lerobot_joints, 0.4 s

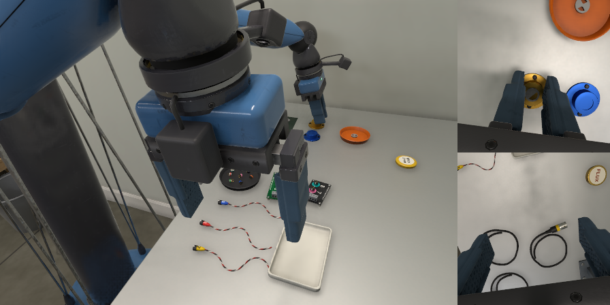R joints -12 9 107 5 -110 98, 486 -110 264, 8 11 -99, 99 11 9, 94. L joints 48 6 67 12 -61 135, 389 495 30, 29 4 -96, 14 -99 0, 23. Torso joints 845. Base. Camera 597 -280 469, -46 68 -57, 85 51 -8
{"right_j1.pos": -11.9, "right_j2.pos": 9.3, "right_j3.pos": 107.1, "right_j4.pos": 5.3, "right_j5.pos": -110.3, "right_j6.pos": 97.6, "right_grip.pos": 100, "left_j1.pos": 47.8, "left_j2.pos": 5.7, "left_j3.pos": 67.3, "left_j4.pos": 12.4, "left_j5.pos": -60.5, "left_j6.pos": 135.5, "left_grip.pos": 24, "t1.pos": 845.0, "forward.pos": 0.0, "left.pos": 0.0, "turn_left.pos": 0.0}

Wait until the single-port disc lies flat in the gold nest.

{"right_j1.pos": -11.9, "right_j2.pos": 9.2, "right_j3.pos": 107.2, "right_j4.pos": 5.4, "right_j5.pos": -110.4, "right_j6.pos": 97.6, "right_grip.pos": 100, "left_j1.pos": 47.9, "left_j2.pos": 4.5, "left_j3.pos": 70.7, "left_j4.pos": 12.3, "left_j5.pos": -62.5, "left_j6.pos": 135.8, "left_grip.pos": 48, "t1.pos": 845.0, "forward.pos": -0.2, "left.pos": 0.1, "turn_left.pos": 0.0}
